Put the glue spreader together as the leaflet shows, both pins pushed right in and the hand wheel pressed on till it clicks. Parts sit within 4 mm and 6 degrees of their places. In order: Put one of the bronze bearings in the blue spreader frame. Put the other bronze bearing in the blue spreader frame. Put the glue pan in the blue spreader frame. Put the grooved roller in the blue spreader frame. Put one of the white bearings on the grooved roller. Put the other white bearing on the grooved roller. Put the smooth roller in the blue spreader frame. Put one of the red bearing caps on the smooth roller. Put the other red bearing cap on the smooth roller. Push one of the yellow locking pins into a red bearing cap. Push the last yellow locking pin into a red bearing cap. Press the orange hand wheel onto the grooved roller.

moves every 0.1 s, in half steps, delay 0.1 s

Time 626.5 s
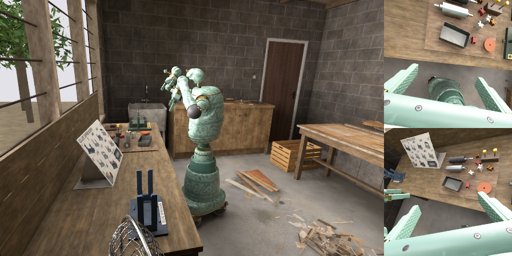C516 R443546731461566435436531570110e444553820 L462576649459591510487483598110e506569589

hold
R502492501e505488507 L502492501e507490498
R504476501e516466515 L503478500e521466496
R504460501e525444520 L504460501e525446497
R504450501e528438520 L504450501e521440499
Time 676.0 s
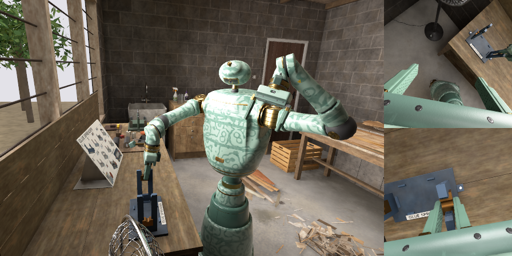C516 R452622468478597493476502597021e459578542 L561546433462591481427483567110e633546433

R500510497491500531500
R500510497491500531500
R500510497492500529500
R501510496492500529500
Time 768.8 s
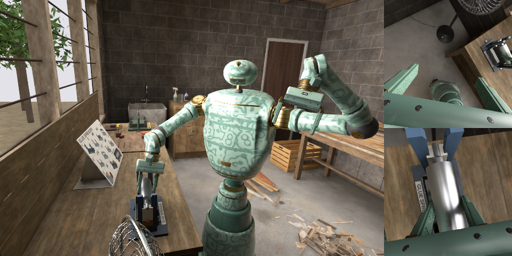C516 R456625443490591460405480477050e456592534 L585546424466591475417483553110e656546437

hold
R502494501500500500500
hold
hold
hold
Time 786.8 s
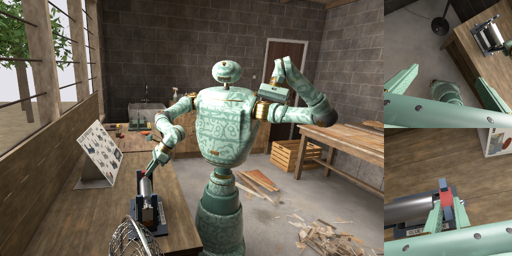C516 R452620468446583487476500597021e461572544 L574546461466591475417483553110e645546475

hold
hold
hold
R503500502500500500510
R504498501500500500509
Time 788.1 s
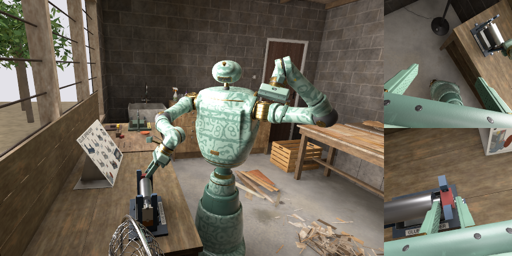C516 R453617468446583487476500597030e460570544 L574546461466591475417483553110e645546475

R482420529493510489500
R468456553487518482500
R457492570482524478500
R453510575482526475500
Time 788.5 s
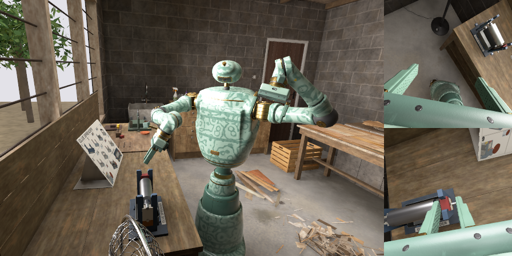C516 R450604474451586485483507598030e453566549 L574546461466591475417483553110e645546475

R453518578482526475500
R454520581484528475500
R450522585487532477500
R445520589493534479500
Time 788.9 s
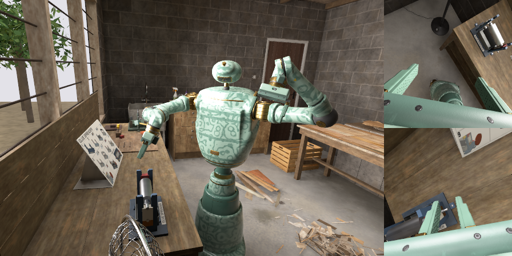C516 R440606489463591482504521598030e438569566 L574546461466591475417483553110e645546475

R444522593499536482500
R444520593504538485500
R445518592509538489500
R449516587515538491500
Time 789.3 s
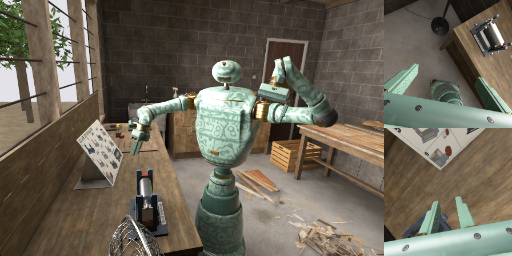C516 R427611510471595489534520592030e429569587 L574546462466591475417483553110e645546475

R450514585518536494500
R454514581518534494500
R460512570515530494500
R469510555511524496500
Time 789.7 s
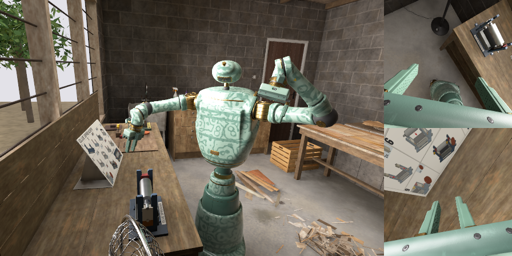C516 R417614527476597507557508582030e426566595 L574546462466591475417483553110e645546475

R481506533507514498500
R492502517
R499498504503502500500
hold
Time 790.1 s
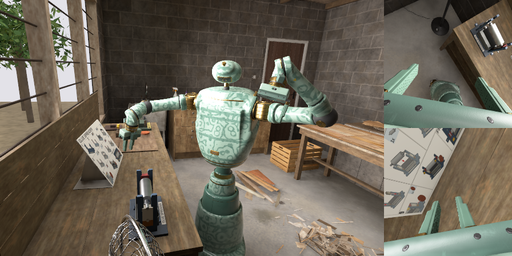C516 R413615533478597513564504577030e426566597 L574546462466591475417483553110e645546475

hold
hold
B499498500
B497492500
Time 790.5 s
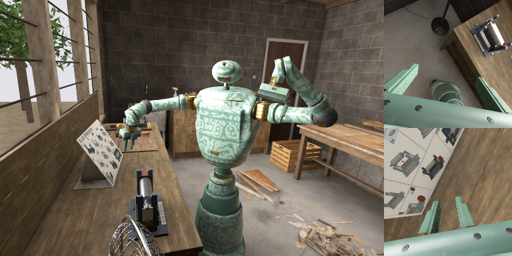C516 R413615533479597514564503577030e426566597 L574546462466591475417483553110e645546475

B494483501
B490474501
B487466501
B485461502
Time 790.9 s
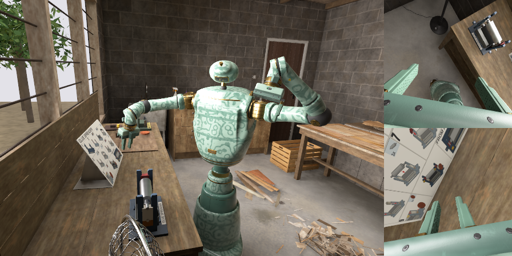C516 R407615541478597514564503577030e420566605 L568546470466591475417483553110e639546484

B484457502
B483455502
B483455502
B483457502
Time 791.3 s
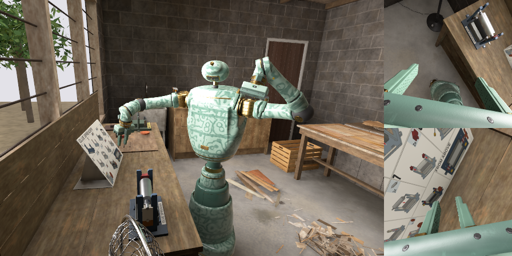C516 R396615557478597514563503577030e408566620 L557546486466591475416483552110e629546501

B485461502
B487467501
B490474501
B493482501
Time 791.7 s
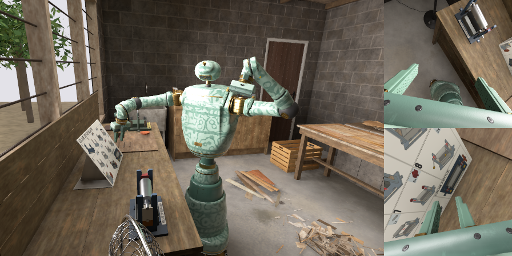C516 R388615568478597514563503578030e401566630 L550546498467591474416484552110e622546511

B497491501
hold
hold
hold
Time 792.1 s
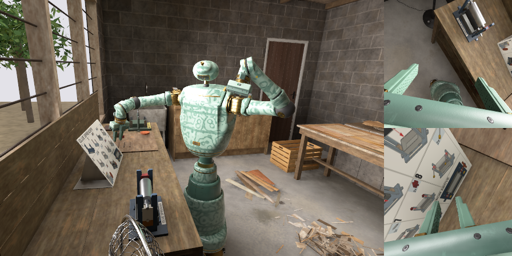C516 R386615570478597514563503578030e398566634 L548546501467591475416483552110e619546515

hold
hold
hold
hold
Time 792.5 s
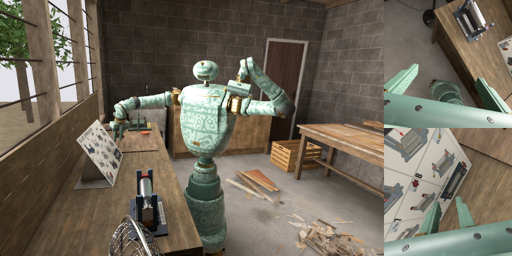C516 R386615570478597514563503578030e398566634 L548546501467591475416483552110e619546515

R493502522497508500500
R483506550493516502500
R473510578489526504500
R465512595488532506500
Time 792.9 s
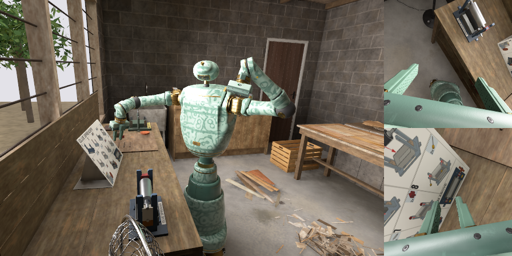C516 R383616579478597512571507570030e397565644 L548546501466591475416483552110e619546515

R462514605489536504500
R462514608489538504500
R462514608490538503500
R461514610493538502500
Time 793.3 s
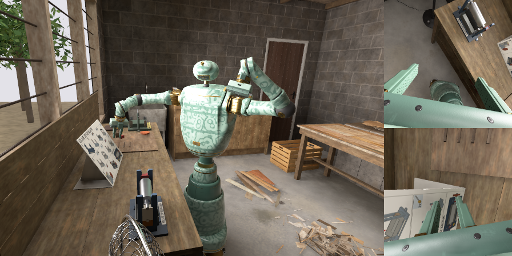C516 R376618598478597510585514551030e398564661 L548546501466591475416483552110e619546515

R462514613497540500500
R464514612503540500500
R466514611507538498500
R466512611508538496500
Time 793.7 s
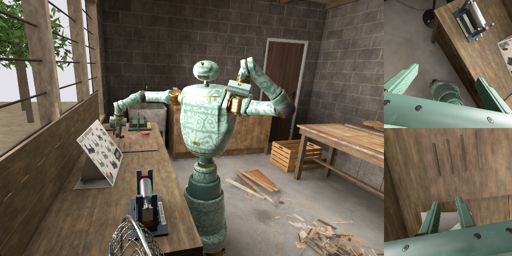C516 R367622624481597516596515523030e404558680 L548546501466591475416483552110e619546515

R468512608511538496500
R469512603515536494500
R473510598519536492500
R475508593520534491500
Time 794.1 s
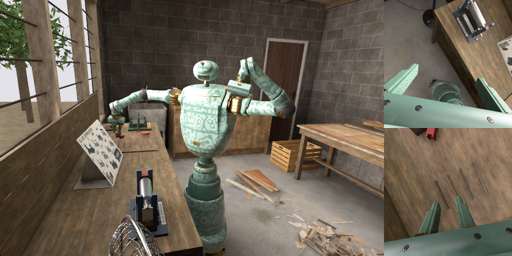C516 R360624645492595529600509497030e406555685 L548546501466591475416483552110e619546515

R476508591522532489500
R477508587520532488500
R478506585523532487500
R478506585523530487500
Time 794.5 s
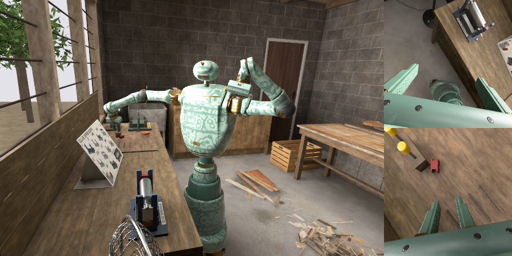C516 R355626663509590543597503475030e405558682 L548546501466591475416483552110e619546515

R480510583522530489500
R482518578519528489500
R491528557513518493500
R498536534508508496500
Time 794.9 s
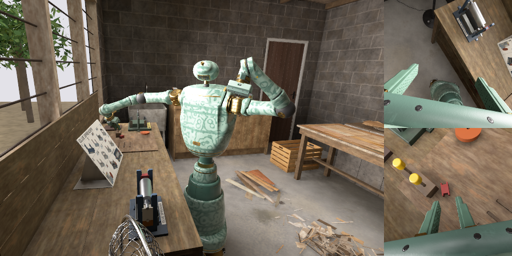C516 R351630678525583550590499457030e402564675 L548546501466591475416483552110e619546515

R502524514
R502508504
R500500500
R500500500
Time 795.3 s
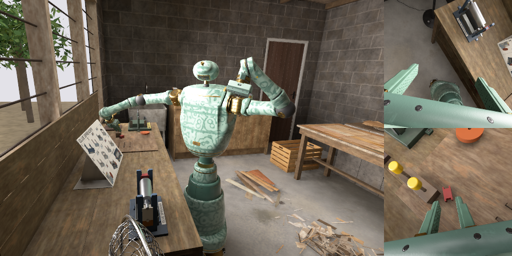C516 R351633680525582552590500456030e402565674 L548546501466591475416483552110e619546515

R502502501500500500504
R502516507
R504534514
R506548518
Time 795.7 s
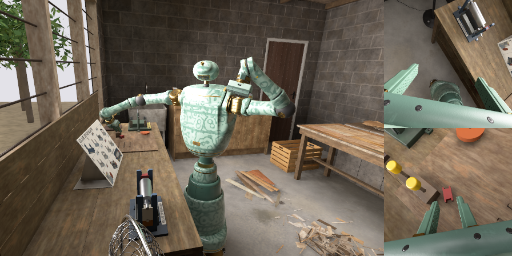C516 R352637682526582552590500456034e402566673 L548546501466591475416483552110e619546515

R508550519500500503500
R508544516
R506532512
R504526508
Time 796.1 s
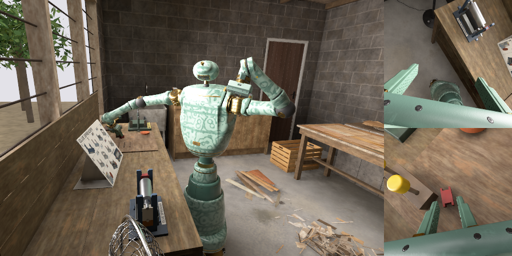C516 R353645685525582552590501456034e402569673 L548546501466591475416483552110e619546515

R502522507
R503514505
hold
R500500500
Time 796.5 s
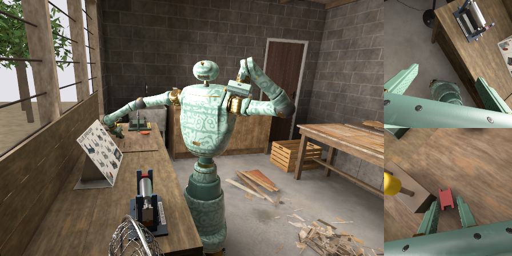C516 R354649686525582552590501456034e403571672 L548546501467591475416483552110e619546515

hold
R498500499500500500466
R500498500
hold
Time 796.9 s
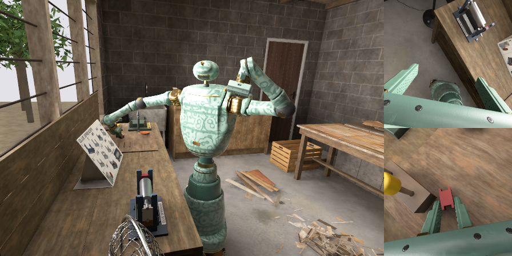C516 R353649686525582552590501456020e403572671 L548546501467591475416483552110e619546515

hold
hold
hold
R500476500
R501450498
